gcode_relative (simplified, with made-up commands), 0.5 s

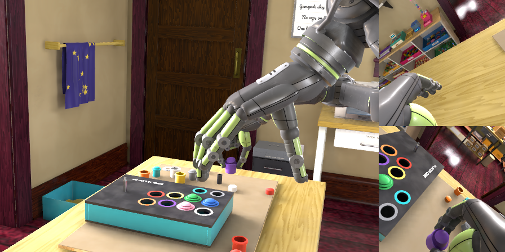R 424 -318 115, -1 1 -100, 98 -18 -1, 23, tips 15 28 124, 24 67 125, 6 66 125, -10 41 57, -22 41 51. L 423 266 293, 0 0 -100, -100 0 0, 96, tips 15 12 123, 21 -106 124, 4 -106 125, -13 -107 122, -28 -104 102. Base. Camera 469 773 461, 6 -97 -23, -100 -8 5

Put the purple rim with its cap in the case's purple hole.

T1 G91 G1 X77.8 Y92.9 Z7.5 A0.0 B-0.1 C8.0 S8.6
T1 M100 (thumb) 0.0 -1.0 0.6
T1 M100 (ring) 0.4 1.7 -0.7
T1 M100 (little) -0.6 1.7 -1.6
T2 G91 G1 X0.4 Y0.5 Z-0.3
